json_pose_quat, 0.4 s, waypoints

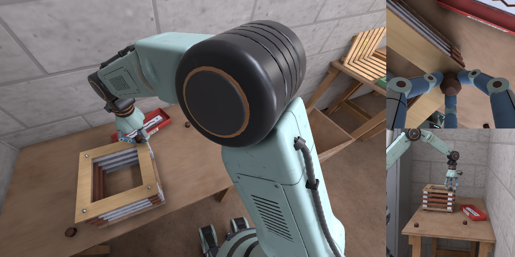R 414 324 187, 1 0 -100, 32 -95 0, 24, tips 0 -20 146, 18 9 146, -17 10 146. Base. Head -13 53. Camera 47 194 681, 59 -13 -80, -22 -98 0
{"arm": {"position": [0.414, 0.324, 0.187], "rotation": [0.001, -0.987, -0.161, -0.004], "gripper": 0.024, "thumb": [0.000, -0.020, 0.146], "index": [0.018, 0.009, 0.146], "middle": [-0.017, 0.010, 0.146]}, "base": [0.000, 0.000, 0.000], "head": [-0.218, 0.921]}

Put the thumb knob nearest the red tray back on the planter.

{"arm": {"position": [0.414, 0.324, 0.186], "rotation": [0.000, -0.995, -0.102, -0.004], "gripper": 0.009, "thumb": [0.000, -0.012, 0.143], "index": [0.009, 0.005, 0.142], "middle": [-0.010, 0.003, 0.142]}}
